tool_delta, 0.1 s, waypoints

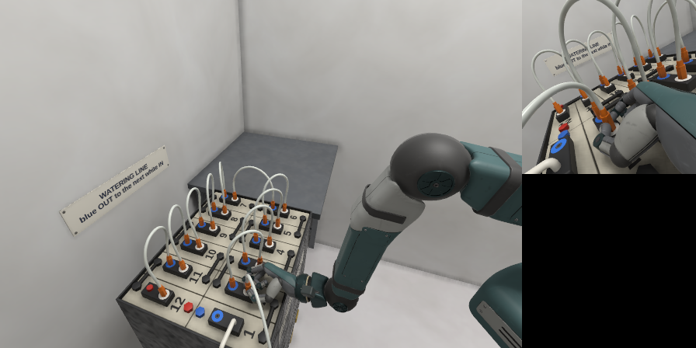R -46 596 369, -87 38 -31, -37 -8 93, 0, tips 22 37 105, 18 59 109, 7 45 63. Base. Camera 1479, 0 54 84, 100 1 0

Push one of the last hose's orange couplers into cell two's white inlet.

R496497500500500501501t499523484i507473478m500500501 B500500500
